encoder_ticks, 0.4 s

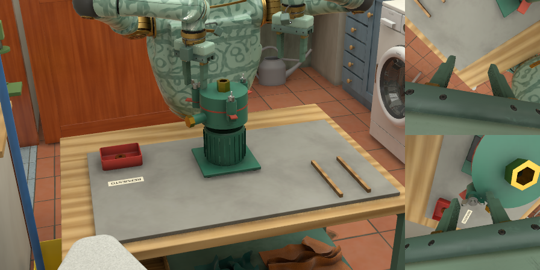R joints 130 33 -106 108 -97 101 -89, 448 -125 257, -1 0 -100, 79 61 -1, 48. L joints 114 41 -78 112 158 -134 -106, 429 169 296, -1 0 -100, -76 -65 1, 60. Torso joints 274. Base. Camera 1910 -436 836, -87 19 -45, 24 97 -4
3529,2420,846,3277,944,3203,1037,48,3348,2517,1158,3318,3847,528,843,60,274,0,0,2048

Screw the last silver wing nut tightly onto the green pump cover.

3539,2418,834,3276,957,3190,465,48,3348,2518,1158,3318,3847,528,842,60,274,0,0,2048
